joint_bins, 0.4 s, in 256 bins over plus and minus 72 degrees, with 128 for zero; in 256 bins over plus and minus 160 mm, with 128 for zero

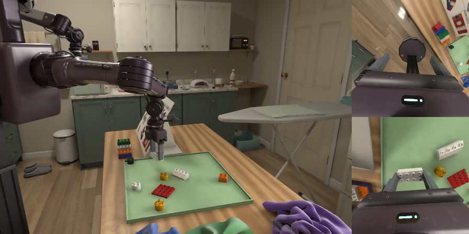R joints 98 91 -116 116 -74 -8 -36, 339 -414 71, 0 0 -100, -50 -87 0, 63. L joints 163 19 -128 119 -48 55 -172, 369 66 370, 0 0 -100, 0 -100 0, 110. Torso joints 740. Base. Camera -440 -956 497, 84 48 -27, 49 -87 -1

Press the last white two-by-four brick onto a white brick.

128 117 132 136 125 129 119 126 128 128 128 128 128 128 128 255 128 128 128 128
